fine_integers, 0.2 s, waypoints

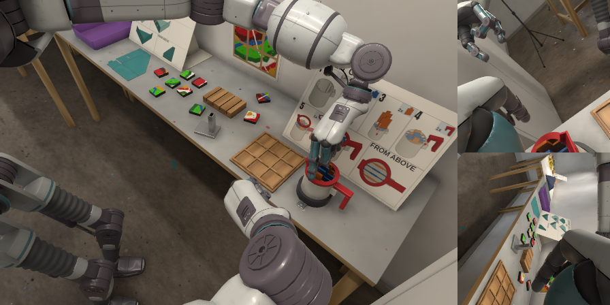R 620 -151 235, 50 51 -70, -66 75 8, 25, tips 21 26 153, 22 90 155, 9 55 93. L 802 15 157, 12 -12 -99, 71 70 -1, 76, tips 21 8 153, 21 -124 154, 9 -54 91. Base. Camera 526 -451 746, 3 65 -76, 100 -5 0
61967,-15131,23462,-8035,22554,4378,2543,2136,2626,15342,2222,8968,15531,885,5450,9256,80248,1453,15689,11461,27564,-1060,7594,2141,755,15314,2139,-12376,15448,862,-5381,9085,0,0,0

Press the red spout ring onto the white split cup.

61986,-15128,23496,-8033,22553,4367,2538,2198,2698,15339,2218,8956,15528,883,5458,9275,78991,1765,18548,11477,27583,-1100,7538,2154,743,15310,2185,-12334,15445,862,-5432,9221,3,-5,-3
